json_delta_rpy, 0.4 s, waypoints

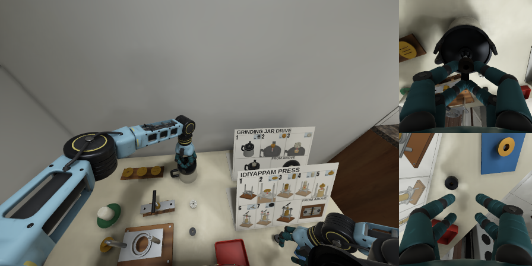R 136 -352 78, -8 18 -98, -89 -45 -1, 31, tips 19 -24 131, 19 24 131, -19 24 131, -19 -24 131. L 493 25 154, -19 7 -98, -35 -94 0, 19, tips 18 18 130, 19 -17 131, -19 -5 130, -19 7 130. Base. Head -6 46. Camera 132 -10 734, 69 -7 -72, -10 -99 0

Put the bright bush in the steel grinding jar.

{"right": {"position": {"x": -20.4, "y": -84.0, "z": -1.2}, "rotation": {"roll": 0.6, "pitch": 0.9, "yaw": -27.8}, "thumb": {"thumb_x": 0.0, "thumb_y": -0.2, "thumb_z": 0.0}, "index": {"index_x": 0.0, "index_y": 0.7, "index_z": -0.1}, "middle": {"middle_x": 0.0, "middle_y": -0.4, "middle_z": -0.2}, "ring": {"ring_x": 0.0, "ring_y": -0.4, "ring_z": -0.1}}, "left": {"position": {"x": 0.1, "y": -0.1, "z": 6.9}, "rotation": {"roll": 0.0, "pitch": 0.2, "yaw": 0.0}, "grip": 0.03, "thumb": {"thumb_x": 0.0, "thumb_y": -7.0, "thumb_z": -2.0}, "index": {"index_x": 0.0, "index_y": 13.0, "index_z": -4.0}, "middle": {"middle_x": 0.0, "middle_y": 9.9, "middle_z": -5.0}, "ring": {"ring_x": 0.0, "ring_y": -11.0, "ring_z": -4.0}}, "base": {"forward": -0.1, "left": -0.1, "turn_left": 0.0}}
